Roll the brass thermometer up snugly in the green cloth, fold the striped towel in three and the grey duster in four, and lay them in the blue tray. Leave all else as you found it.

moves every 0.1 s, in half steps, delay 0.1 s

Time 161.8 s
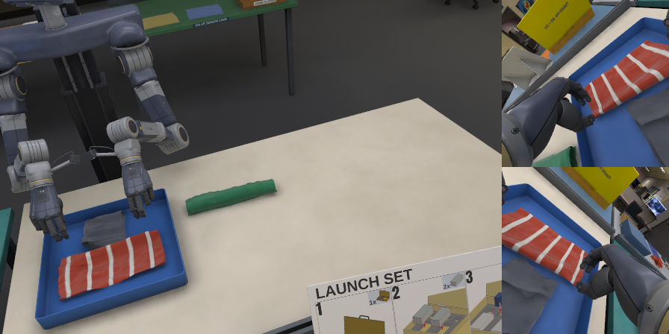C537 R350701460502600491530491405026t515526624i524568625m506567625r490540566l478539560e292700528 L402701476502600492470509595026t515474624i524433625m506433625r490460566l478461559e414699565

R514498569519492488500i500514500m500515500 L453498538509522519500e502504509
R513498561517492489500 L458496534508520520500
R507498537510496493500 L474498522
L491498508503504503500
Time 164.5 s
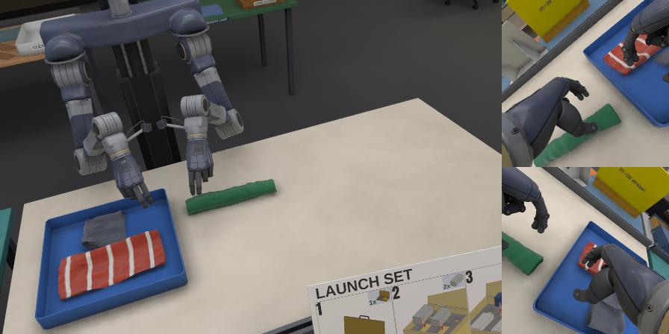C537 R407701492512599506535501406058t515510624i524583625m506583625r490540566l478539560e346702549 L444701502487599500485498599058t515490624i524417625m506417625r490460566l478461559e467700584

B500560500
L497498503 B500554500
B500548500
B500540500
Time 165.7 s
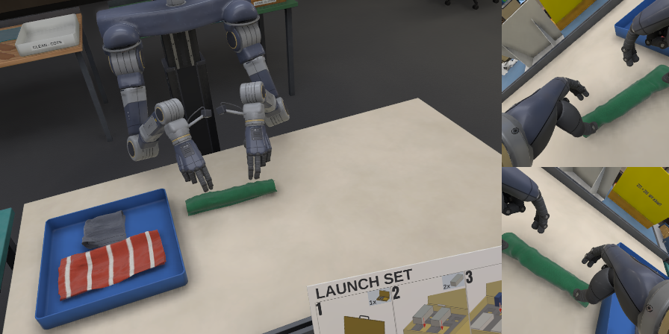C537 R447703504512599506535501406058t515510624i524583625m506583625r490540566l478539560e386703564 L484703514487599500485498599058t515490624i524417625m506417625r490460566l478461559e507700598

R499582499 L500582500
R499568499 L499568501
R497548500 L499548501
R499524501 L499526501
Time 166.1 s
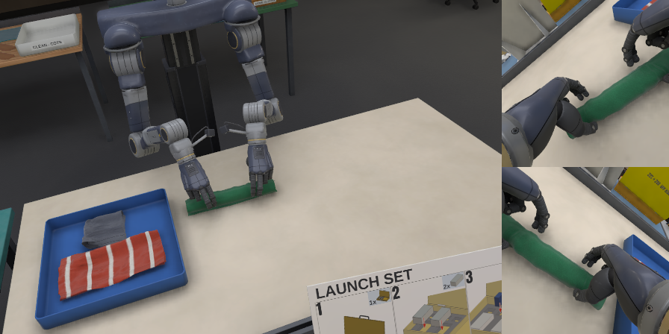C537 R447720504512599507536502407058t515510624i524583625m506583625r490540566l478539560e384707574 L484720514486599500484498599058t515490624i524417625m506417625r490460566l478461559e502705607

R500508503
hold
hold
Rt500505500i500495500m500496500 Lt500494500i500504500m500504500
R499500501t500513500i500488500m500488500 L499500501t500487500i500512500m500512500
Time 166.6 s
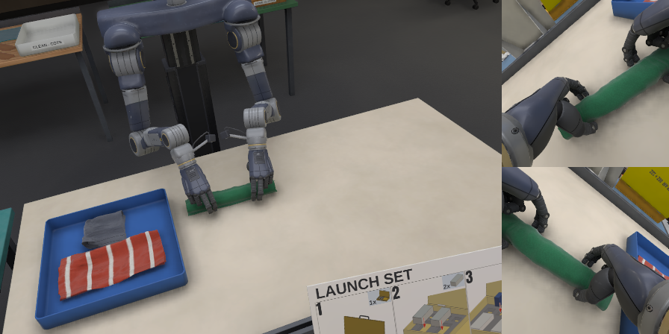C537 R447724504512599506536502407058t515510624i524583625m506583625r490540566l478539560e384707577 L484723514487599500484498599058t515490624i524417625m506417625r490460566l478461559e501706609

Rt500513500i500488500m500488500 L499502501t500487500i500512500m500512500
R499502501t500511500i500488500m500488500 L500502503t500489500i500512500m500512500
Rt500509500i500488500m500488500 L501502501t500490500i500513500m500512500
R499502501t500509500i500489500m500489500 Lt500490500m500510500
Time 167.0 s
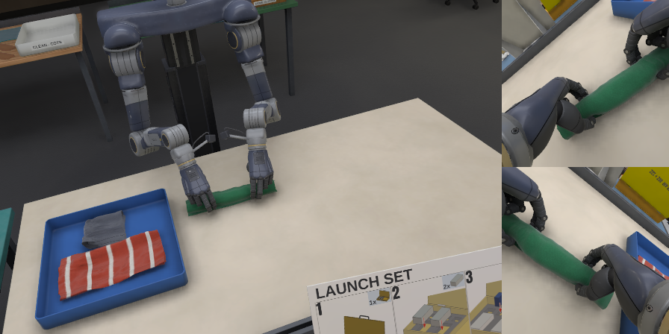C537 R447724504512599506536502407034t515522624i524571625m506571625r490540566l478539560e384707577 L484724514487599500484498599035t515478624i524428626m506429625r490460566l478461559e500706609

Rt500499500i499499500m500495500 Lt500501500i499503500m500506500
Rt500506499i499494499m500497499 Lt500495499i499506499m500503499
Rt501515497i499490498m500494498r500500499l501500498 Lt500486497i498511497m499506497r500500499l501500499
Rt501521495i499487497m499491496r500500497 Lt501479496i498513497m499509497r500500497l501500497
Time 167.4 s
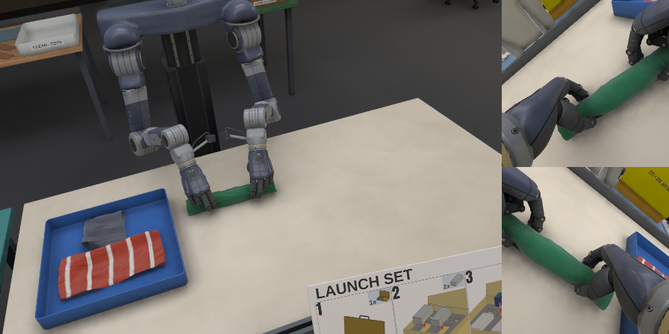C537 R447724503512599506536501407032t515519625i524568626m507566626r490540566l478539560e384707577 L484724513487599500484498599032t515481625i524432627m507435626r490460566l478461559e500706609

Rt501523494i498487496m499490496l501500497 Lt501475494i498515496m499511496
Rr500500497 Lt501476494r500500497
R500502503t501523495r500500497l501500497 Lr500500497l501499498
Ll501499498
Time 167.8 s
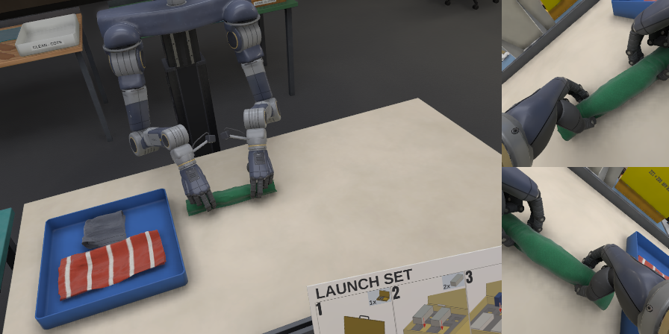C537 R447724503512599506536501407031t515520625i524567626m506565625r490540563l479539557e384707577 L484724514487599500484498599031t516480625i524433626m506435626r490460562l479461556e500706609

Rr500500497l500500498 Lr500500497l500499498
Rr500501497l500500498 Lr500499497l500500498
Rl500500498 Li498514496l500500498
Rr500501497l500501498 Lr500499497l500499498
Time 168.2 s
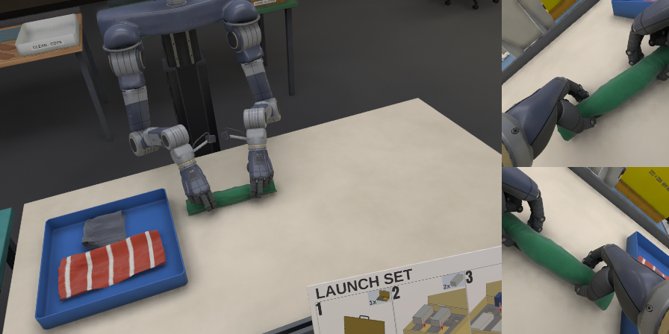C537 R447724503512599506536501407031t515520625i524567626m506565625r490540559l479539554e384707577 L484724514487599500484498599031t516480625i524433626m506435626r490460559l479460554e500706609

R499498501r500501498l500501498 L499496501l500499498
R499478501 L500478503r500499498
R500452500r500501499l500501499 L500452500l500499499
R503428489r500501499l500501499 L503428492r500498499
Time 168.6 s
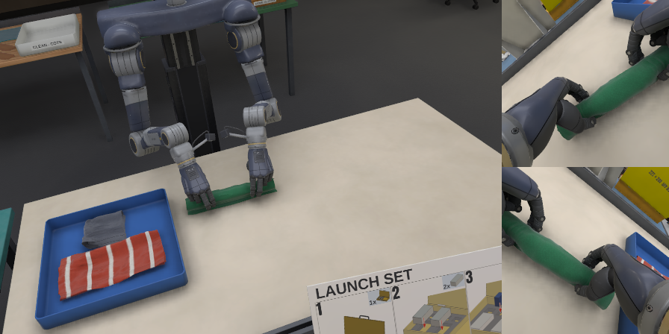C537 R447721503512599506536502407031t515520625i524567626m506565625r490541557l478540552e384707576 L484721514487599500484498599030t516480625i524433626m506435626r490459557l478459551e501705609

R508416476t500509499i499495499m500498500r500499509l501498508 L507414478499500499500
R515418454500496500500t501515497i499492498m500495498r500499507l501498506 L515418457500498500500
R521430434t501522495i499489497m500492497r500500503l501500502 L521430437500498500500e540448417
R526436425501496499500r500500497l501501498 L524436429500496500500e536442421
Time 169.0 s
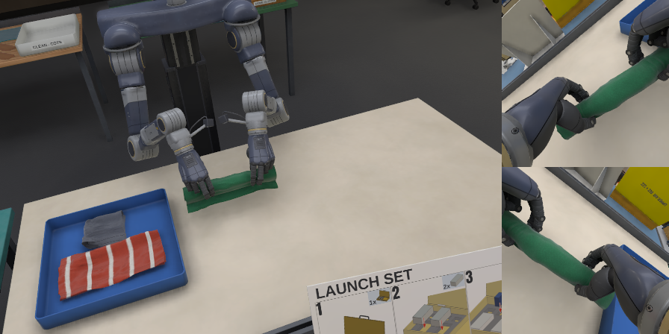C537 R449704496512599506537501407031t515520625i524567626m506565625r490541563l479539557e387702561 L487704506487599499483498598030t516480625i524433626m506435626r490457556l478458551e507699596

R526440425t501522495r500500497 L526440430
R523444433499496499500r500500497l500500498 L522444439499498501500
R518454446l500500498 L518454451
R510472469r500501497l500500498 L510472472499498499500
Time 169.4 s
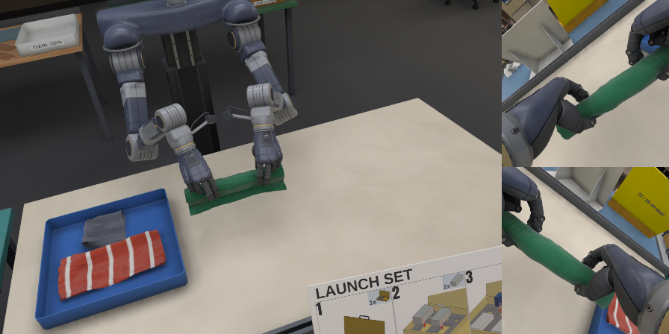C537 R455692480512599507540502408031t516520625i524567626m506565625r490541559l479540554e393690543 L492692491487599500480498598031t516480625i524433626m506435626r490457556l478458551e513687580

Rl500501498
Rr499501498
hold
Rr499501499l500501499
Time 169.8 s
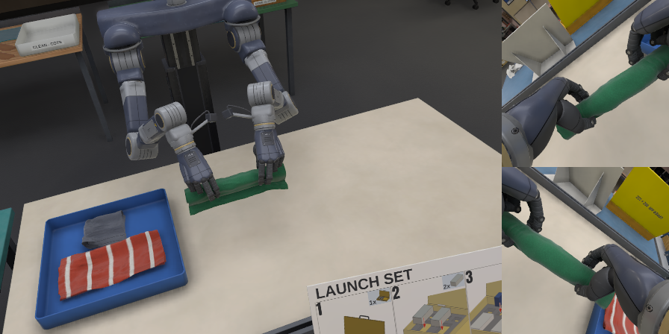C537 R456690477512599507540502408031t516520625i524567626m506565625r490542557l479541552e394687540 L493690489487599499480498598031t516480625i524433626m506435626r490457556l478458551e513684576

hold
Rr500501499
hold
hold
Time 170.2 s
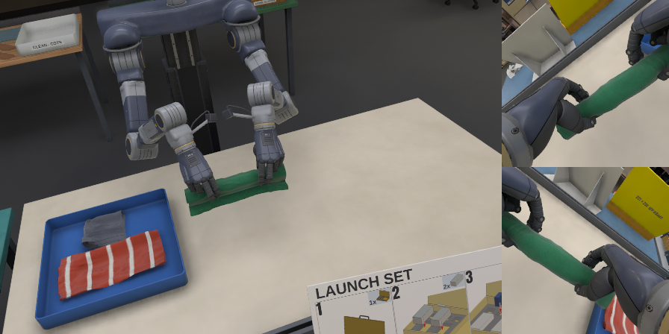C537 R456690477512599507540502408031t516520625i524567626m506565625r490543556l478542551e394687540 L493690489487599499480498598031t516480625i524433626m506435626r490457556l478458551e513684576

hold
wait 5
B500497500
B500489500
R496498501500498500500 B500479500
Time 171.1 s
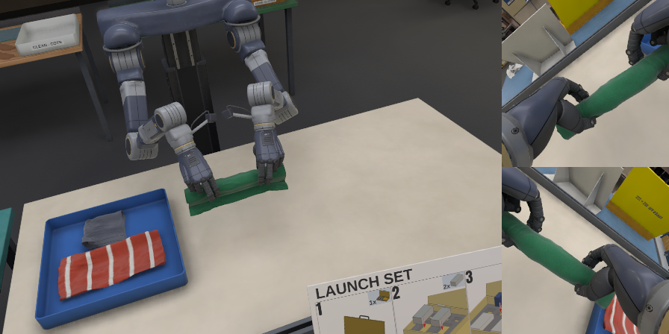C537 R455690477512599507540502408031t516520625i524567626m506565625r490543556l478542551e394687540 L492690489487599499480498598031t516480625i524433626m506435626r490457556l478458551e513684576

R492498500 B500469499
B499460499
B499452499
B499446499
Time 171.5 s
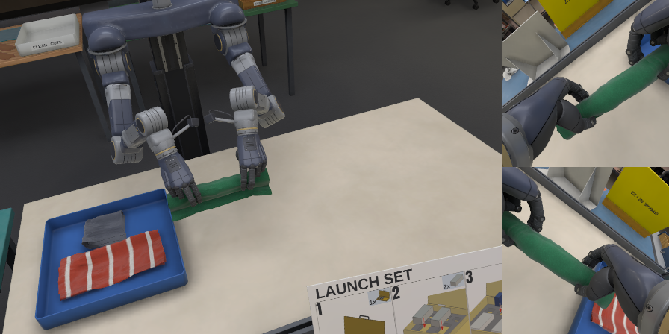C537 R441690472512599507540502408031t516520625i524567626m506565625r490543556l478542551e381687536 L478690484487599499480498598031t516480625i524433626m506435626r490457556l478458551e501684572

R499498501500500500500 B500441499
R499498501 B500437500
B500434500
B499433499
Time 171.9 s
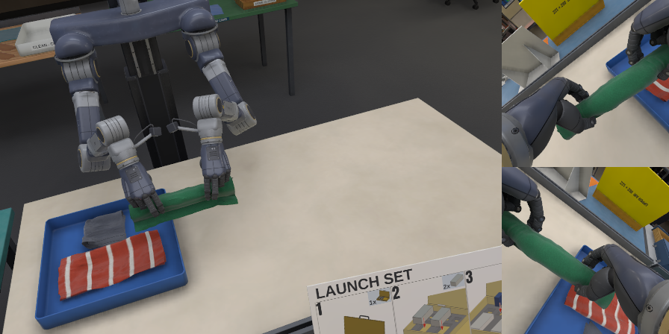C537 R415690464512599507540502408031t516520625i524567626m506565625r490543556l478542551e357687528 L452690476487599499480498598031t516480625i524433626m506435626r490457556l478458551e476684564

B499433498
B499435499
B499439499
B499444499
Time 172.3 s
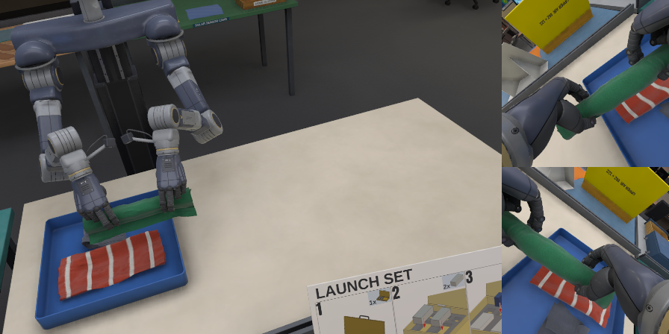C537 R386690456512599507539502408031t516520625i524567626m506565625r490543556l478542551e328687520 L423690467487599499480498598031t516480625i524433626m506435626r490457556l478458551e448684555

B500450499
B500457500
B500466500
B500475500
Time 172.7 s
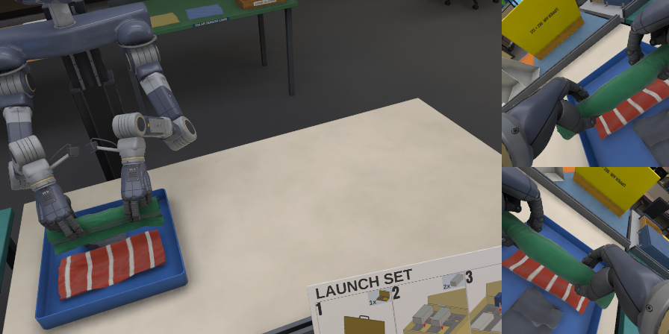C537 R365690449512599507539502408031t516520625i524567626m506565625r490543556l478542551e306687513 L402690461488599499480498598030t516480625i524433626m506435626r490457556l478458551e426684549

B500484499
hold
hold
hold
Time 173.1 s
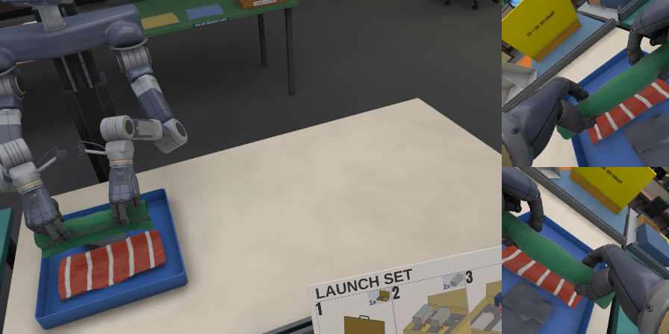C537 R359690448512599507539502408031t516520625i524567626m506565625r490543556l478542551e299687511 L396690459488599499481498598030t516480625i524433626m506435626r490457556l478458551e418684546

hold
hold
hold
hold
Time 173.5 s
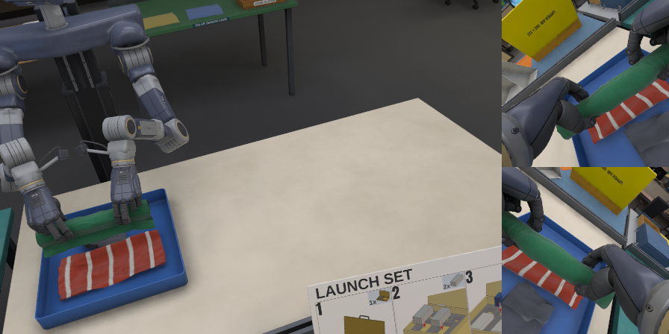C537 R360690448512599507539502408031t516520625i524567626m506565625r490543556l478542551e299687511 L397690459487599499481498598030t516480625i524433626m506435626r490457556l478458551e419684546

hold
hold
hold
hold
hold
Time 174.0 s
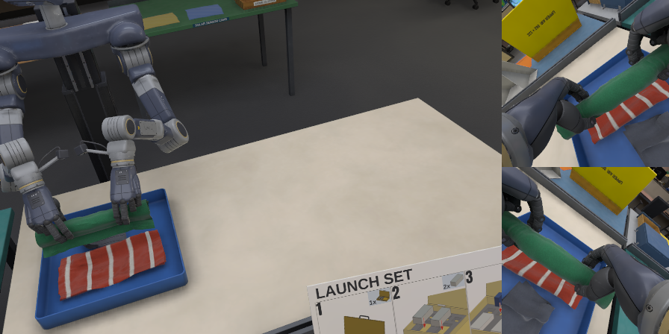C537 R360690448512599507539502408031t516520625i524567626m506565625r490543556l478542551e299687511 L397690459487599499481498598030t516480625i524433626m506435626r490457556l478458551e419684546

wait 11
R495514521511498503500 L495514521511500503500
R490532539524498508500 L490532539524500508500
R488540546528498510500 L487540548528498510500
R485542546531498510500 L485542549531498510500
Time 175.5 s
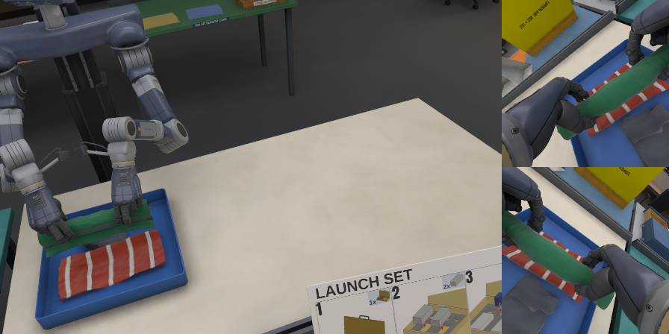C537 R359694452509598516540511409031t516520625i524567626m506565625r490543556l478542551e299687512 L396694463484598508480489597030t516480625i524433626m506435626r490457556l478458551e418684547

R487546542529498508500 L487544545529500508500
R490548534524498508500 L490548536524500508500
R494550520517498506500 L495552521517500506500
R500548503 L500548503
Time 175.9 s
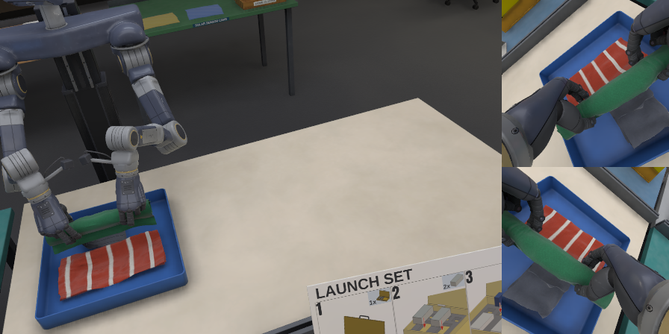C537 R356704461502593536539532414031t516520625i524567626m506565625r490543556l478542551e299689514 L393704473478593528481468593030t516479625i524433626m506435626r490457556l478458551e416687549

R508534479 L506534480
R513520458497500500500 L513518461497500500500
R518512448493500498500 L518510448493500498500
R516512447490500495500 L518512446492500497500
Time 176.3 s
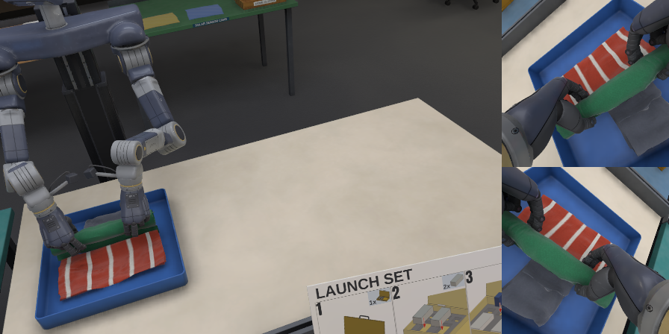C537 R358712457501592539539535415031t516520625i524567626m506565625r490543556l478542551e300688513 L394712470476592530481465592030t516479625i524433626m506435626r490457556l478458551e415687548

R516512447487500495500 L516512447489500497500
R518510448487500495500 L518512448486500497500
R518508448485500495500 L518510448485500495500
R518508448483500494500 L518506448483500494500
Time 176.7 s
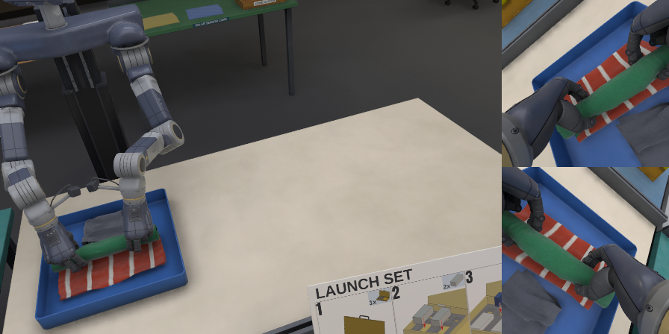C537 R362715445503595532540528413031t516520625i524567626m506565625r490543556l478542551e303684510 L398715457479595524480472594030t516479625i524433626m506435626r490457556l478458551e415683544

R516506447480500494500 L518506448480500494500
R516506447480500494500 L516506447480500494500
R516508450480500494500 L518508448480502494500
R515510451480500494500 L518510451480502494500
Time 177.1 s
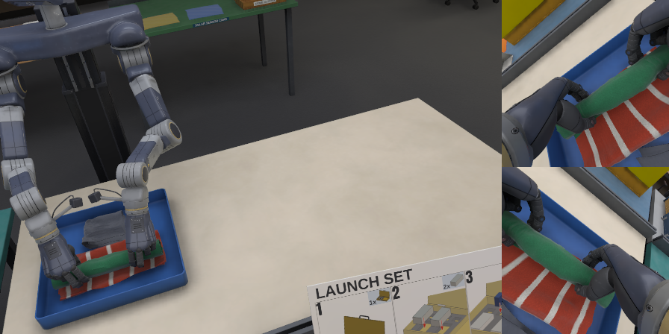C537 R366718432507598519541515410031t516520625i524567626m506565625r490543556l478542551e305681507 L403718444483598511479485597030t516479625i524433626m506435626r490457556l478458551e414680541

R513516461485500495500 L513516461485500495500
R508520473489500497500 L508520473489500497500
R503512486 L505512487493500498500
L501502499
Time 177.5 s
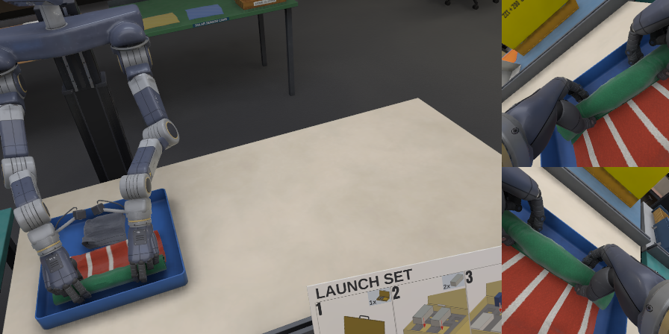C537 R369722423511599508541503409031t516520625i524567626m506565625r490543556l478542551e307679506 L406722434487599501480497598030t516479625i524433626m506435626r490457556l478458551e412678538

R500496503499500499500
R498498504
hold
Rt501521495i498489497 Lm500510496
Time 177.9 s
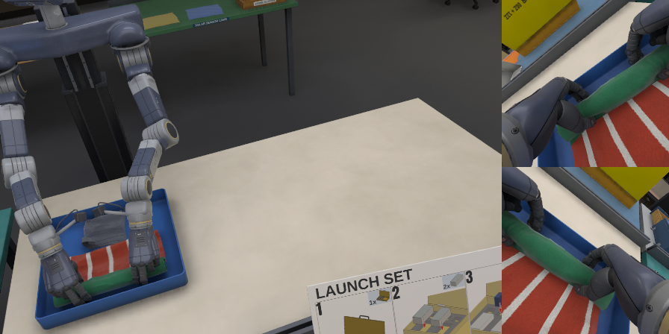C537 R369722422511599507541502409031t516520625i524567626m506565625r490543556l478542551e307679506 L406722434487599499479498598030t516479625i524433626m506435626r490457556l478458551e412678538

Rt500516497i498493498m500496498r500499502l500499501 Lt500483497i499508498m500505498r500501502l500501501
Rt500506499i499502499m500504499r500499503l500499503 Lt500494499i499499499m500496499r500501503l500501502
Rt499499500i500507500m500509500r500498508l501497506 Lt499502500i500492499m500490500r500502508l501502507
Rt499497500i500507500m500510501r500499505l501498507 Li500492499m500490500r500501505
Ri500506500m500507501 Lt499504499i500493499m500492500l501501505
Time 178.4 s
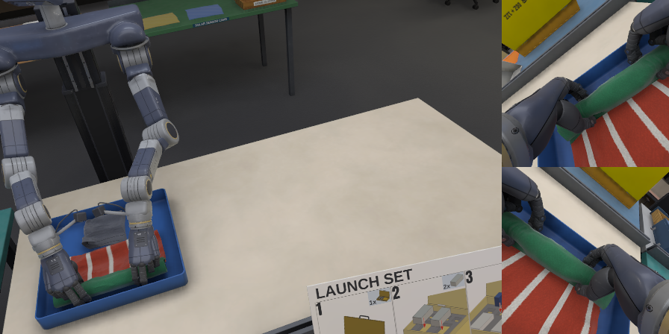C537 R369722422512599507541502409033t515522624i524571626m507569625r490541559l478540554e307679506 L406722434487599499479498598033t516478625i524430626m506431625r490459559l478460554e412678538

Ri500502500m500503500r500500502 Li500497500m500497500r500500502l500501503
Rt500499500r500500502 Lt500501500i499500500
Rr500500502l500500501 Li500501500m500501500r500500502
Rr500500502 Lr500500502
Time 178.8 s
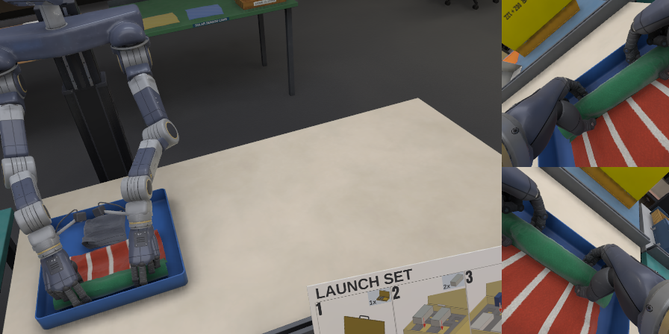C537 R369722422512599507541502409043t515518625i524576626m507576625r490541564l479539559e307679506 L406722434487599499479498598044t515482624i524423625m506424625r490459564l478461559e412678538

R500496503m499500500 Li500501500
L498496504
R498494504 L498492504
R498478504 L500478503e509490495
R497460506m501500500 L498460504e512488495
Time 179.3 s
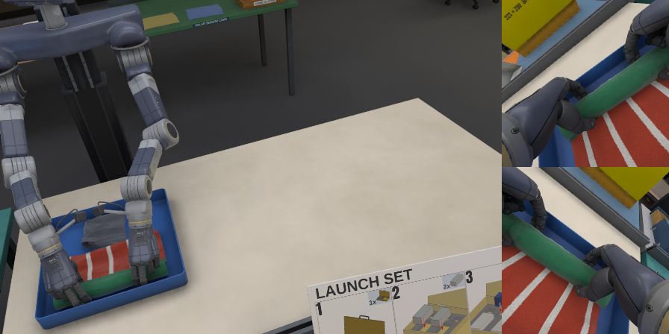C537 R369722422512599507541502409043t515518625i524576626m506575625r490541566l478539560e307679506 L406721434487599499480498598043t515482625i524424625m506425625r490459566l478461560e412678539

R495440515 L495442515e511494500
R490430528 L492432529e511500506
R484432547 L485432549e513512518
R479438563e474522513 L479438563
